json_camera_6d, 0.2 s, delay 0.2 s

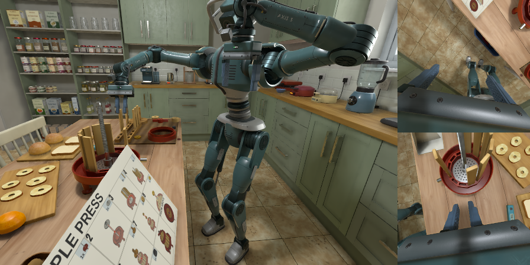R -369 -102 912, 3 99 -10, -99 2 -11, 22. L 125 -151 602, -2 93 36, -58 -30 76, 110. Base. Camera 490, 2 -93 -35
{"right": {"position": [-0.369, -0.102, 0.912], "rotation": [0.103, -0.103, -0.989, -0.994, 0.020, -0.105], "gripper": 0.022}, "left": {"position": [0.125, -0.151, 0.602], "rotation": [-0.812, 0.193, -0.550, -0.583, -0.299, 0.755], "gripper": 0.110}, "base": [0.000, 0.000, 0.000]}

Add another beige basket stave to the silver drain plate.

{"right": {"position": [-0.418, -0.129, 1.021], "rotation": [0.014, -0.101, -0.995, -1.000, -0.011, -0.013], "gripper": 0.022}, "left": {"position": [0.125, -0.151, 0.603], "rotation": [-0.812, 0.193, -0.550, -0.583, -0.298, 0.756], "gripper": 0.110}, "base": [0.000, 0.000, 0.000]}
